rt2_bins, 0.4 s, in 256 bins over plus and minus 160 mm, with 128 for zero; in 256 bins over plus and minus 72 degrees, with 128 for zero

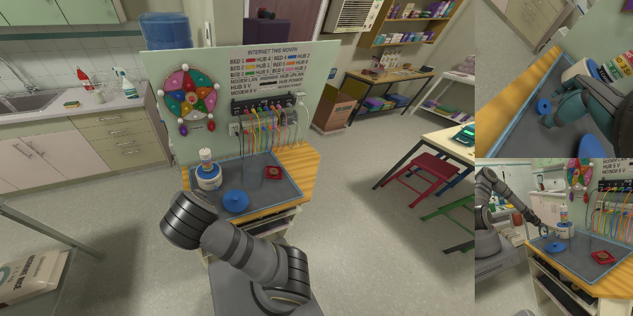R 487 188 37, 0 0 -100, 100 -6 0, 28, tips 13 11 105, 13 67 106, 5 37 63. Base. Head -18 44. Camera 18 134 766, 68 -22 -69, -31 -95 0

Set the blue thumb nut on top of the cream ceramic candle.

0 128 128 118 128 128 128 196 128 133 128 128 121 128 128 128 128 128 128 128 128 128
